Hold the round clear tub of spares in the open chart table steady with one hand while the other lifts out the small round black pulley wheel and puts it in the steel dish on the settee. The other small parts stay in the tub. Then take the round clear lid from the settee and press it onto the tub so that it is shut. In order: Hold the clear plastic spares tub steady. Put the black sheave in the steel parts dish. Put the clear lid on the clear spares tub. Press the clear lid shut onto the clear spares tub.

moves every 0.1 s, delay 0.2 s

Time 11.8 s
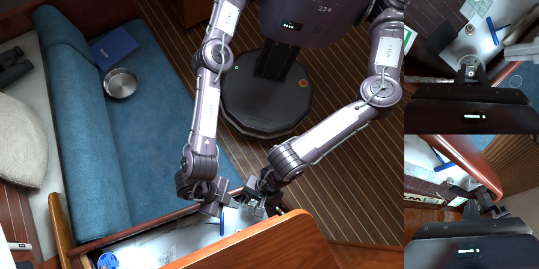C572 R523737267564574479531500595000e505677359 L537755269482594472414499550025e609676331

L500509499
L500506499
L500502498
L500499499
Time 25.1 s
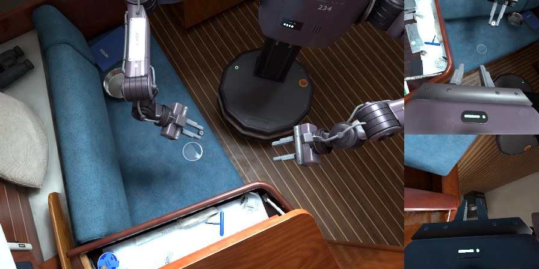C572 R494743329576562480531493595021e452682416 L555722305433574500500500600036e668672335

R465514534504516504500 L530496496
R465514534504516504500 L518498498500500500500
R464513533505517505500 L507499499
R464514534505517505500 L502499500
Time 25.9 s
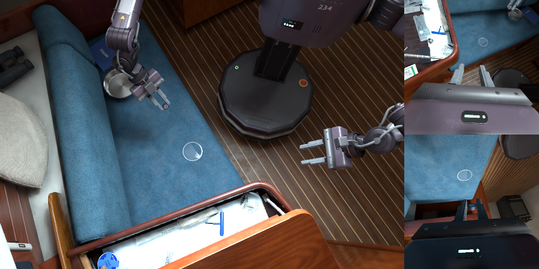C572 R461756359549575456575488565021e455679456 L571719303433574500500500600036e682671344

R464514535504517505500
R464514536505517505500
R463513535505517504500
R463513535504517504500e510500516
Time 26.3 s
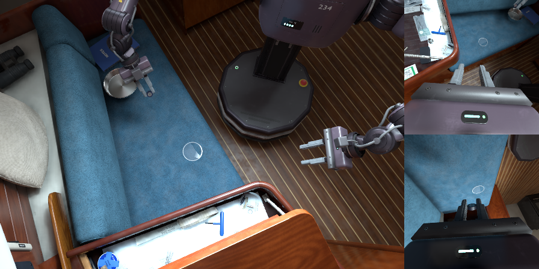C572 R445762375532581450590490542021e461678469 L571719303433574500500500600036e682671344

R464513536504516505500e510502515
R464512536505517505500
R464512536505517504500
R465516534504516504500
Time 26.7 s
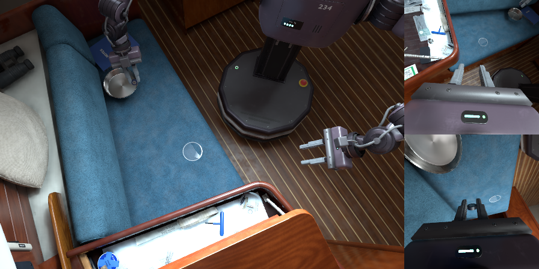C572 R429769391514586450598494517021e466677476 L571719303433574500500500600036e682671344

R466521529503514504500
R471527520503510503500
R478533509502505502500
R485532501
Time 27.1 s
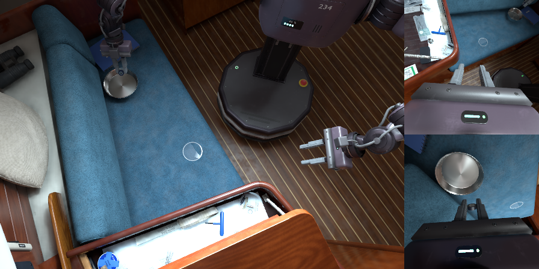C572 R413777405498589454600499494021e467677478 L571719303433574500500500600036e682671344

R490525499e489510482
R495515499
hold
hold
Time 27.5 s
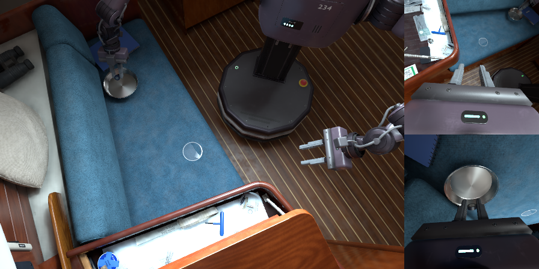C572 R407790406496589455600500491021e462681470 L571719302433574500500500600036e682671344

R501498500
hold
R501505499497500500500
R502514498493501501500
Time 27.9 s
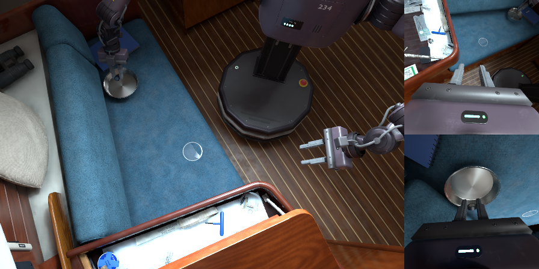C572 R406791406496589455600500491021e461681469 L571719303433574500500500600036e682671344

R502517498491501501500
R502514499492500501500
R498511500494501502500e494503489
R497510499494501502500e487493473
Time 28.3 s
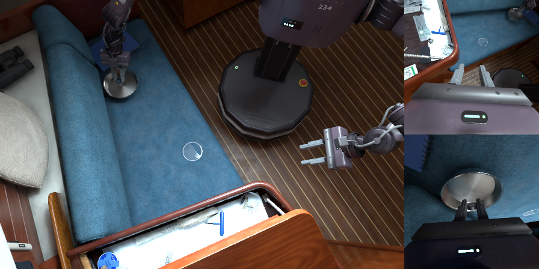C572 R407797405495585447600500490021e460684468 L571719303433574500500500600036e682671344

R502510499495500501500
R505509499495499500500
R505508499
R504506498498500499500
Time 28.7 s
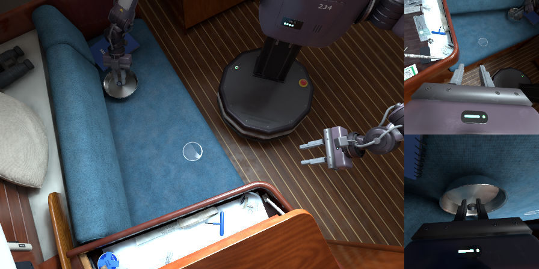C572 R407802404494580441600501490021e456682458 L571719302433574500500500600036e682671344

R502503499499500500513
hold
hold
hold
